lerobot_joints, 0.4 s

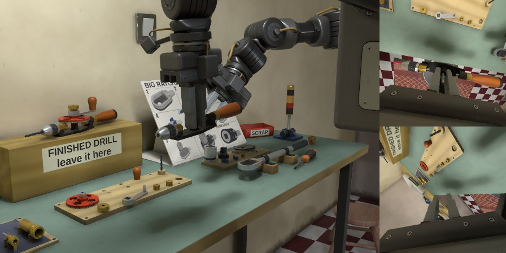R joints 81 40 -89 108 -41 12 6, 517 -61 868, -1 77 -64, -45 -57 -68, 20. L joints 116 17 -109 126 -62 12 18, 419 97 901, -1 -7 -100, -2 -100 7, 13. Torso joints 633. Camera -28 627 1033, 64 -74 -20, -76 -65 0
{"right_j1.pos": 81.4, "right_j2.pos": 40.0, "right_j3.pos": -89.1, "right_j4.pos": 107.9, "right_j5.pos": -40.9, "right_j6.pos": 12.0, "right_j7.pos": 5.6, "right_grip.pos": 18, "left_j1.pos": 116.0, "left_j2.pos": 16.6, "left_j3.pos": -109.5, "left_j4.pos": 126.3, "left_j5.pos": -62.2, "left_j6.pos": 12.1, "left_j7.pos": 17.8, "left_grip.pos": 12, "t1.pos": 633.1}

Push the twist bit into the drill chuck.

{"right_j1.pos": 95.2, "right_j2.pos": 14.9, "right_j3.pos": -101.1, "right_j4.pos": 80.6, "right_j5.pos": -63.7, "right_j6.pos": 13.6, "right_j7.pos": 4.9, "right_grip.pos": 18, "left_j1.pos": 116.1, "left_j2.pos": 16.6, "left_j3.pos": -109.4, "left_j4.pos": 126.3, "left_j5.pos": -62.2, "left_j6.pos": 12.2, "left_j7.pos": 17.9, "left_grip.pos": 6, "t1.pos": 633.3}
